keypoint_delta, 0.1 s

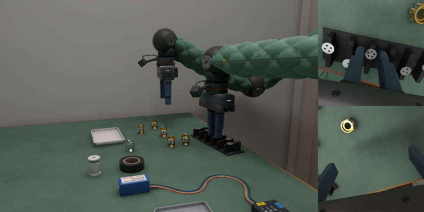R 22 189 1003, 0 100 0, -13 0 99, 110. L 163 251 773, 0 100 0, -41 0 91, 23. Camera 1113, 0 21 98, 100 1 0

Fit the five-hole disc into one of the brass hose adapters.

R500500500500500500500500500 L500506500
